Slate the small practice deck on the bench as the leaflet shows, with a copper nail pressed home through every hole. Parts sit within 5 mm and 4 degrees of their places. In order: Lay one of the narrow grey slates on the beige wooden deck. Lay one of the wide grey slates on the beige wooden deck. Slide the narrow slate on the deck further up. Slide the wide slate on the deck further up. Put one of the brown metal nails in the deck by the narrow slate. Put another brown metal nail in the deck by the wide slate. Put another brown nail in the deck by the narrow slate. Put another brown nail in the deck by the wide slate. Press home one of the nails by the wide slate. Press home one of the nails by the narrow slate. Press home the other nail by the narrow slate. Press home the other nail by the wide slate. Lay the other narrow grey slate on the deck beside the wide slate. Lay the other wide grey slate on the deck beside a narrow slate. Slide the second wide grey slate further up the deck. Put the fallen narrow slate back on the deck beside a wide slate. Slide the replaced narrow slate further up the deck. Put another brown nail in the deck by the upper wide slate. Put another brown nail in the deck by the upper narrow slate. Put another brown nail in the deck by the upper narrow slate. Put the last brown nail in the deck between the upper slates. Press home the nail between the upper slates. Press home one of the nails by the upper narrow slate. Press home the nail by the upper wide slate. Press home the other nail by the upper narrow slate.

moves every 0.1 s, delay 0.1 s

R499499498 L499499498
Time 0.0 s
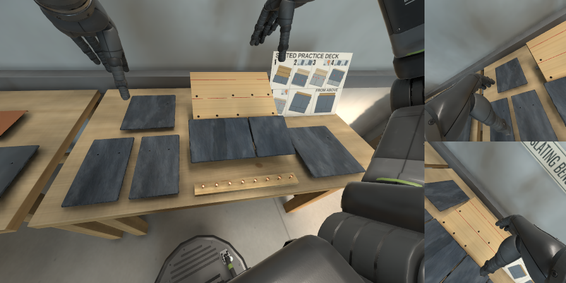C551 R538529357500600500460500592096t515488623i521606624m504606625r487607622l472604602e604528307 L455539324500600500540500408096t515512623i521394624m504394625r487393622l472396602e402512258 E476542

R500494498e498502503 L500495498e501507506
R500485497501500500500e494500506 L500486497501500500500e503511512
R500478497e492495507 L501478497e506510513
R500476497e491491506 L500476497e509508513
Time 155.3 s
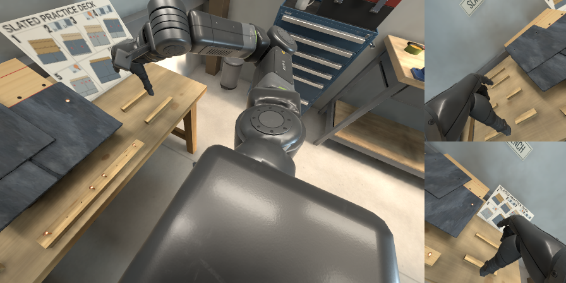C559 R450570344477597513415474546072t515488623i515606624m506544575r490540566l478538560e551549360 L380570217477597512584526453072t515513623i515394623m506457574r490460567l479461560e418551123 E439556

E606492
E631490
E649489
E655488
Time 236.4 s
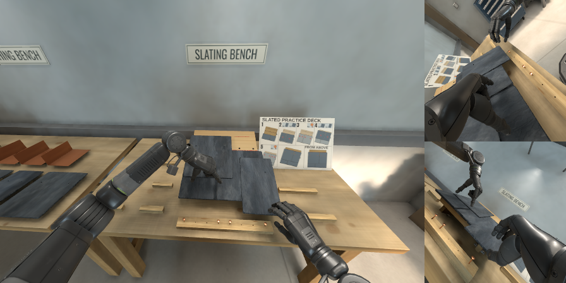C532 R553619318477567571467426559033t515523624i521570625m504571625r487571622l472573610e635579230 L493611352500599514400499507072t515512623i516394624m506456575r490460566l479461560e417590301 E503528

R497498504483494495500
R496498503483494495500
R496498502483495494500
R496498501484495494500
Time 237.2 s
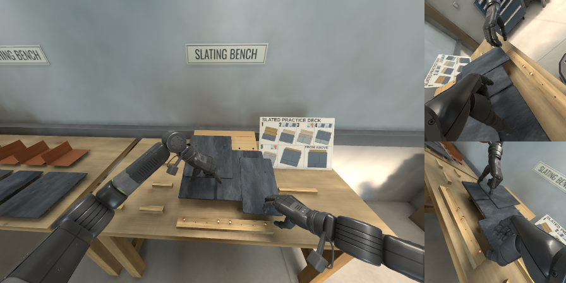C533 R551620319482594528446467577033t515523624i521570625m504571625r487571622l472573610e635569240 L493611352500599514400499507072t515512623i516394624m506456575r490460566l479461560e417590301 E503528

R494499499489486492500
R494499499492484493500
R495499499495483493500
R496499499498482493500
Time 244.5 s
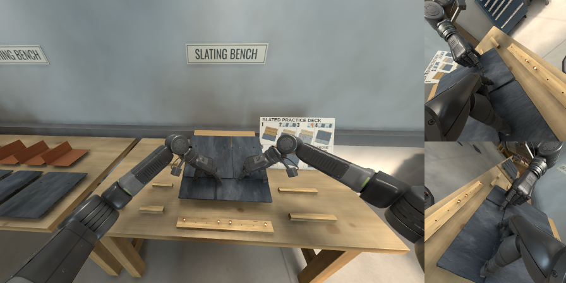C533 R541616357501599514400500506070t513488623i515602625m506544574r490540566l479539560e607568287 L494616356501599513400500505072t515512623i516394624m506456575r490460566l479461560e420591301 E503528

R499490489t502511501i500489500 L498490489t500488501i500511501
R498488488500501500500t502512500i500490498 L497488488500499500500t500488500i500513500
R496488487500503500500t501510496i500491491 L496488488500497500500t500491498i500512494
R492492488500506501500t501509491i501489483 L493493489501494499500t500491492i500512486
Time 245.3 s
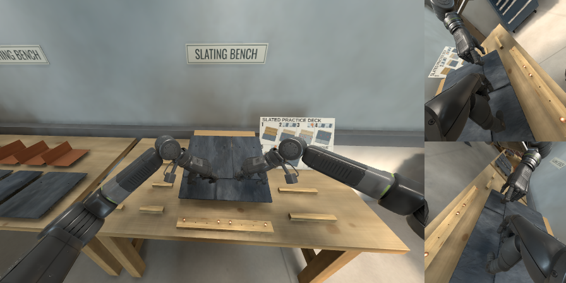C533 R537611348501599514402499520029t516515609i516575608m506544574r490540566l479539560e612565283 L489612348500599514400501491029t516485609i516424608m506456575r490460566l479461560e412593296 E503528

R486502489501512502500t501510499i500495500 L487502490500487498500t501490499i500505500
R486503489501512501500t501509500i500496500 L487502491501488499500t502490500i501505500
R486503489501513501500t499496500i500501500m500500499l500501499 L487502491501488499500t500502500i500501500m500500499r500500499
R486503489500513502500t499495500i500498500m500499500l500501500 L487502491500488498500t499506500l500500499
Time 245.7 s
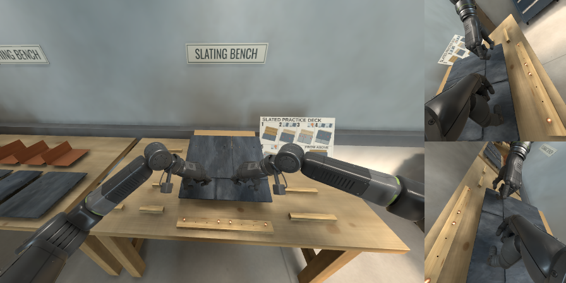C533 R530613344502599515409496540014t517526607i517567608m506544574r490540566l479539560e614563282 L484613344500599515405504471014t517474607i517433608m506456574r490460566l479461560e403596289 E503528

R486503489500512502500t500500499 L487503491500487498500t499503500i500502500
R486503488500512501500m500500501 L487503491500487499500t500497500
R487503488501513501500t501504500 L487502491501488499500m500500501r500500501l501500500
R487503489501513502500t500499500i500499500 L487502491501488499500t501495500
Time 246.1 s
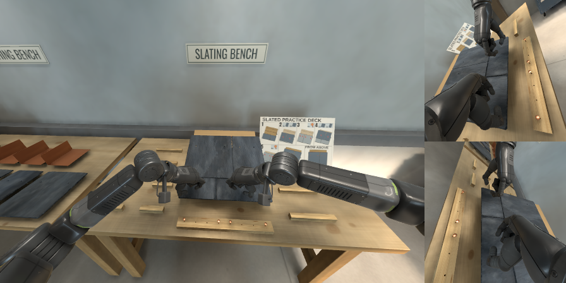C533 R525614339503599516418494556014t517526606i517566608m507543574r490540566l479540560e613564283 L478614341499599516412507453015t517475607i517434608m506457574r490460566l478461559e397598283 E503528

R487504489500513502500t500499500m500500499r500501499l500500499 L488503491500487499500t500500499i500501500m500500501r501500500
R488505488500512501500t500502500m499500500r500501500l500499500 L489505490500487499500m500500499r500500499
R489507487501512501500t500501500m500500499l500500499 L491507489501488498500t500499500m500499500r499500500
R492509486501513501500m500500499r500500499 L493509487501488498500t501500500m500500499r500500499
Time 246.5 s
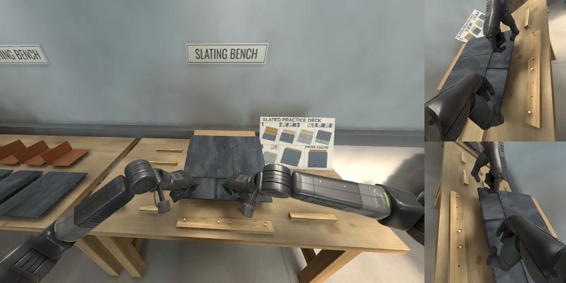C533 R520616335504599516427492568013t517526606i517565608m506543574r490541566l479539559e611567284 L474616337498599516421508440014t517474606i517435608m506457574r490460566l479461559e394599279 E503528

R494512485501513502500m500500501r500499500l501500500 L494512485500487499500r500500499l500500499
R496515484501512502500t500501500i500499500m499500500e493513502 L496515484500487499500t501500500m500500501r500500501l500500501
R498517484500512501500m500500499r500500499l500500499 L499517485500488499500t500499500i500501500m500500499r500499500l500501500
R499517486500510501500l500500499 L500517486501490499500r500500499l500500499e498509487
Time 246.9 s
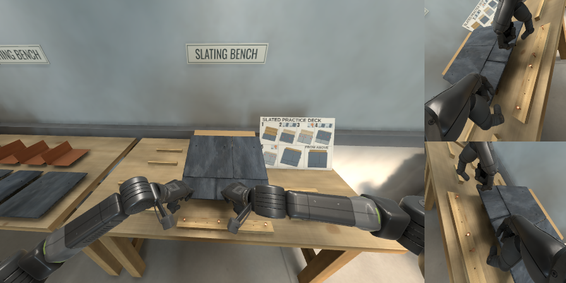C533 R518622329504599516441489580012t517527606i518565608m506543574r490540566l479539559e609573286 L472622332498599516434511426013t518474606i517435608m506457574r490460566l479461559e391603272 E503528

R500518489500508501500t501501500i500501500m500500501r500500501l500500501 L500517488501492499500t500498500i500500499m500500501r500500501l501500500
R500517492500505500500i500501500 L500517492500495500500i500499500r500500501l500500501
R500516495500503500500t500501500l500500501 L500516495500497500500m500500501r500500501l500500501
R500515498 L500516498
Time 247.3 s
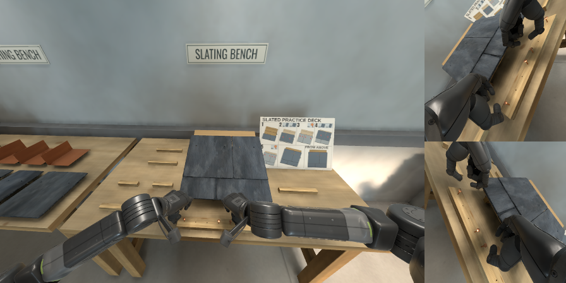C533 R518630325505599516450489586011t518528606i518565608m506543574r490540566l479539560e607579285 L471630328497599516442512420011t518472606i518435608m506457574r490460566l479461560e391607267 E503528

R500516499 L500516498
R501514499 L501514499
R501512499 L500512499
R500507499 L500507499
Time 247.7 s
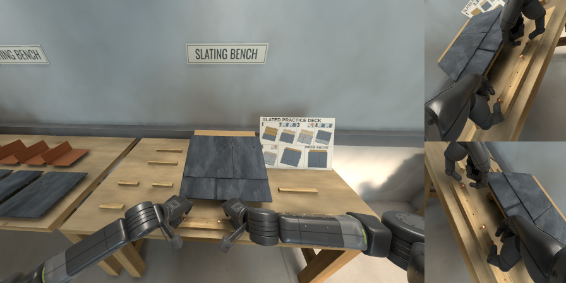C533 R518637325505599515451489586011t517529606i518565608m506543574r490540566l479539560e606584284 L471637327497599517442512419011t518471606i518434608m506457574r490460566l479461560e391609263 E503528

hold
hold
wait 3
R501499500 L501499501
R502499500
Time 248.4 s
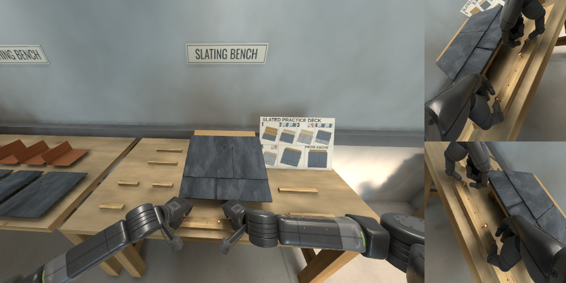C533 R518638325505599515451489586011t517529606i518565608m506543574r490540566l479539560e606585284 L471638327497599517442512419011t518471606i518434608m506457574r490460566l479461560e391610263 E503528

hold
L501499499
hold
R500499499
R500502499 L500502499
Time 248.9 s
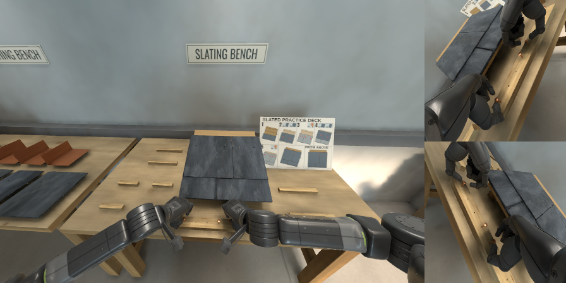C533 R518638325505599515451489586011t517529606i518565608m506543574r490540566l479539560e606584284 L472638328497599517442512419011t518471606i518434608m506457574r490460566l479461560e391610263 E503528

R500505498 L500505499
R500506498 L500506498
R500505499 L501505498
L501503499
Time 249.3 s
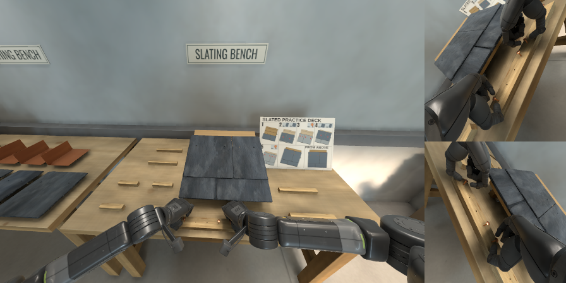C533 R518640325505599515451489586011t517529606i518565608m506543574r490540566l479539560e606586283 L472640327497599517442512419011t518471606i518434608m506457574r490460566l479461560e391610262 E503528

R500501499
L500500499
hold
hold
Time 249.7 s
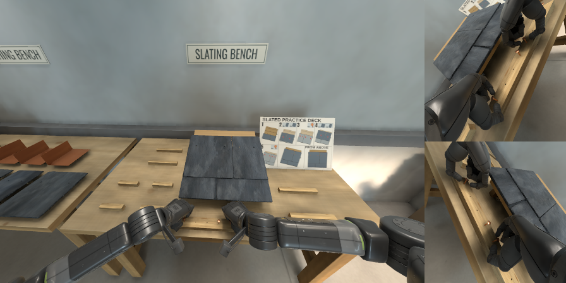C533 R518641325505599515451489586011t517529606i518565608m506543574r490540566l479539560e606586283 L472641327497599517442512419011t518471606i518434608m506457574r490460566l479461560e391611262 E503528

Rt500502500i500497500 Lt500498500i500503500
Rt500505500i500495500 Lt500495500i501505500
hold
Ri501495500 Li501505500
Ri501495500 Li500505500
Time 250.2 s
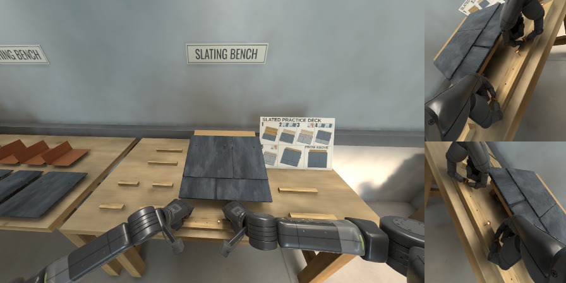C533 R518641325505599515451489586004t517533606i518561608m506543574r490540566l479539560e606586283 L472641327497599517442512419004t518467606i518439608m506457574r490460566l479461560e391611262 E503528

Rt500501500i501495500 Lt500499500i500505500
Rt500502500i500495500 Lt500498500i500505500
Rt500503500i500495499 Lt500497500i501505500
Rt500503500i500495499 Lt500497500i501505500
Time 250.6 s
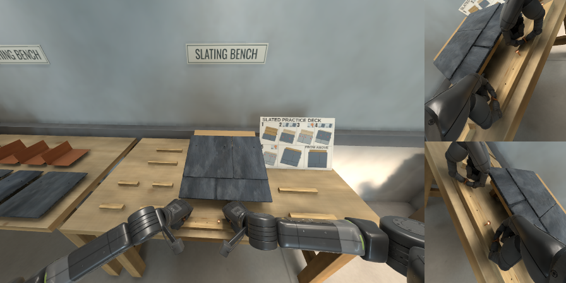C533 R518641325505599515451489586000t517536606i519555608m506543574r490540566l479539560e606586283 L472641327497599517442512419000t518465606i519445608m506457574r490460566l479461560e391611262 E503528

Rt500503500 Lt500497500
Rt500503500 Lt500497500
Rt500500499i500499499r500500499 Lt500500498i500502498r500500499l500500499
Ri500498499m500500498r500500498l500500498 Lt500500498m500500497r500500497l500500498
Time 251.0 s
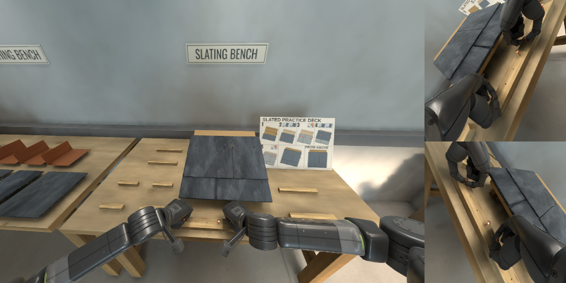C533 R518641325505599515451489586000t517538607i519553608m506543574r490540566l479539560e606586283 L472641327497599517442512419000t518463607i519448609m506457574r490460566l479461560e391611262 E503528

Rt501501498i501496498m500500497r500500497 Lt500498499i500504498l501500497
Rm500500497r500500497l501500497 Lm500500497r500500497
Ri500498499m500500497r500500497 Lm500500497r500499498l501499498
Rr500501498l500501498 Lr500499498
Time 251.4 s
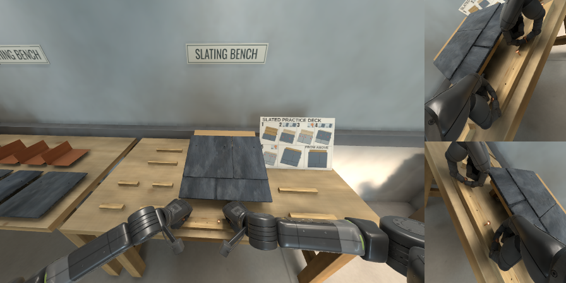C533 R518641325505599515451489586000t518537606i519551607m506543571r490540563l479539557e606586283 L472641327497599517442512419000t517463606i519449608m506457570r490460562l479461556e391611262 E503528

Rt500502500 Lt501497499l500499499
Rt500501500i500499500m500500501r500500501l500500501 Ll500500499
Rt500499500i500501500
Rt500498500
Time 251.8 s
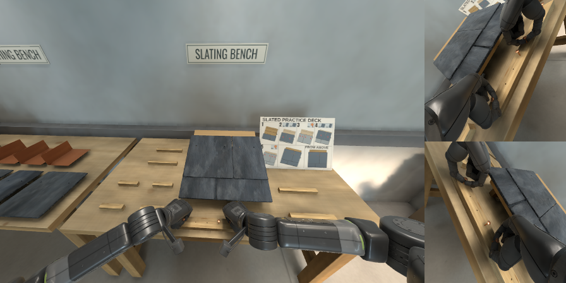C533 R518641325505599515451489586000t518537606i519552608m506543570r491540562l479540556e606586283 L472641327497599517442512419000t518463607i519449608m507457569r490459561l479460555e391611262 E503528

Rt500497500i500502500
Rt500497500i500503500
Rt500494501i499508500m500500501
Rt500492501i499511500m500500502r500500502l500500501
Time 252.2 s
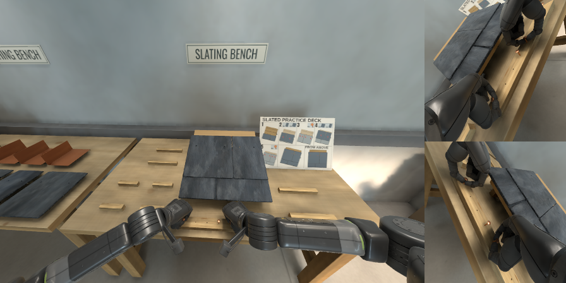C533 R518641325505599515451489586000t518534606i519555608m506543571r491540563l479539557e606586283 L472641327497599517442512419000t518463607i519449608m507457569r490459561l479460555e391611262 E503528

Rt500495500i499509500m500500502l500500502
Rt500499499i499505500m500500502
Rt500501500r500500502
R500496500t500501500m500500501l500500501
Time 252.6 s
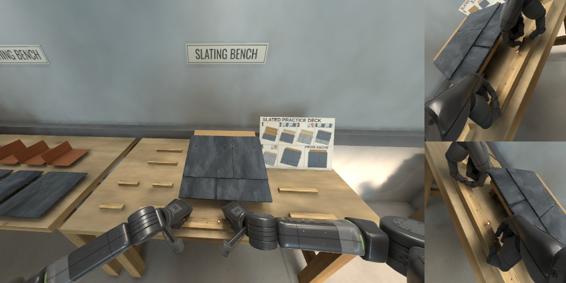C533 R518641325505599515451489586011t518528606i518565608m506543573r491540565l479539559e606586283 L472641327497599517442512419000t518463607i519449608m507457569r490459561l479460555e391611262 E503528

R500493500
R500492499
R500492499e501494502
Re500495502
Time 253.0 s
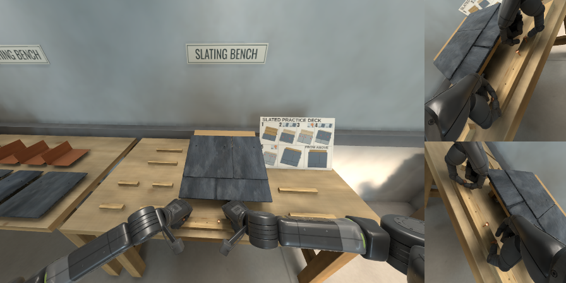C533 R518639324505599515451489586011t518529606i518565608m506543574r491540566l478539560e606585283 L472641327497599517442512419000t518463607i519449608m507457569r490459561l479460555e391611262 E503528

hold
hold
hold
R500502499
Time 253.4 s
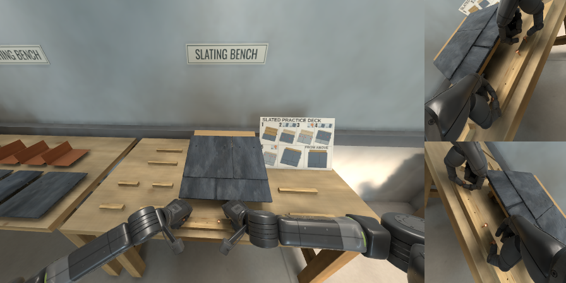C533 R518638325505599516451489586011t518529606i518565608m506543574r491540566l478539560e606584284 L472641327497599517442512419000t518463607i519449608m507457569r490459561l479460555e391611262 E503528

R500505498
R500506498
R500505498
R500503499
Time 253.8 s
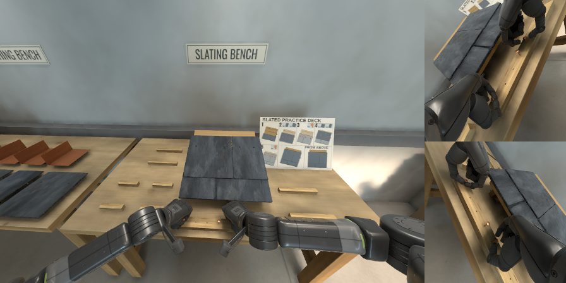C533 R518640324505599515451489586011t518529606i518565608m506543574r491540566l478539560e606585283 L472641327497599517442512419000t518463607i519449608m507457569r490459561l479460555e391611262 E503528

R500501499
hold
Rt500503500i500497500
Rt500505500i501495500
hold
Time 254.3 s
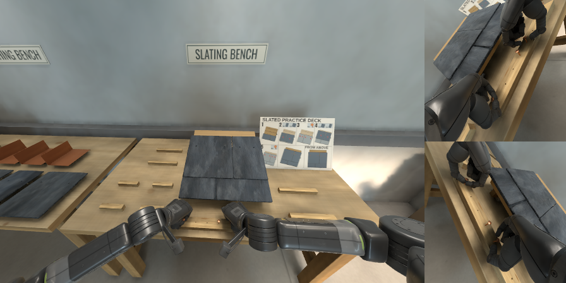C533 R518641324505599515451489586009t518530606i518564608m506543574r491540566l478539560e606586283 L472641327497599517442512419000t518463607i519449608m507457569r490459561l479460555e391611262 E503528

Ri501495500
Ri500495500
Rt500501500i500495500
Rt500502500i500495500
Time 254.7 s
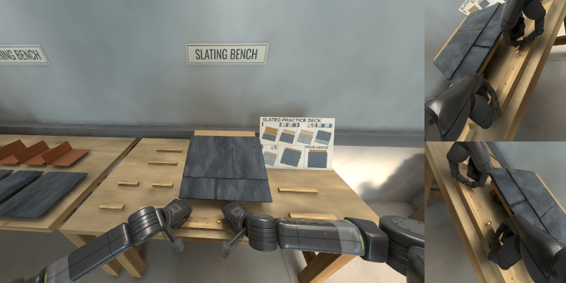C533 R518641324505599515451489586002t518534606i519558608m506543574r491540566l478539560e606586283 L472641327497599517442512419000t518463607i519449608m507457569r490459561l479460555e391611262 E503528

Rt500503500i501495500
Rt500503500i501495500
Rt500503500
Rt500501500i500500499
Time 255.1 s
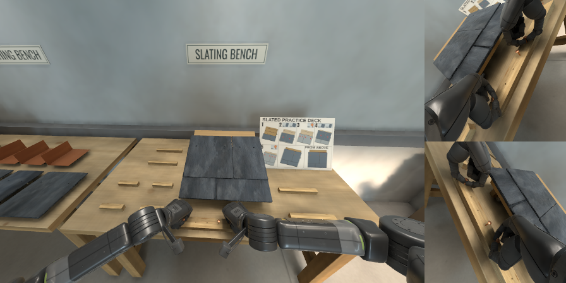C533 R518641324505599515451489586000t518536607i519553608m506543574r491540566l478539560e606586283 L472641327497599517442512419000t518463607i519449608m507457569r490459561l479460555e391611262 E503528

Rt500501498i500498498m500500499r499500499l500500499
Rm500500497r500500497l501500498
Rt500501499i500496499l501500497
Rm500500497r500500497
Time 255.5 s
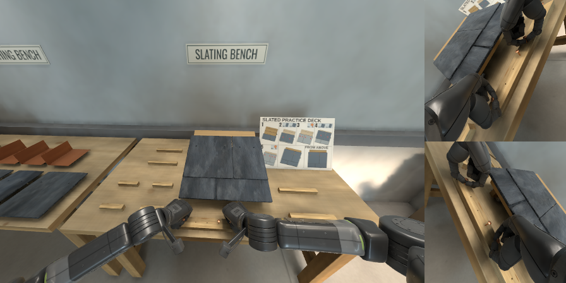C533 R518641324505599515451489586000t518537606i519553608m506543573r490540565l479539559e606586283 L472641327497599517442512419000t518463607i519449608m507457569r490459561l479460555e391611262 E503528

Rm500500497l500500498
Rr500501498l500501498
R501498498t500502499 L500498499
R501493498 L500492499
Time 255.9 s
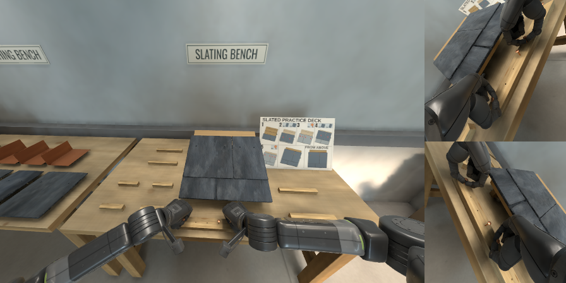C533 R518641324505599516451489586000t518537606i519552608m506543569r490540562l479540556e606586283 L472641327497599517442512419000t518463607i519449608m507457569r490459561l479460555e391611262 E503528

R501487499 L500486500
R501483499 L500483499
R501484499 L501484499
R500490499 L501490499
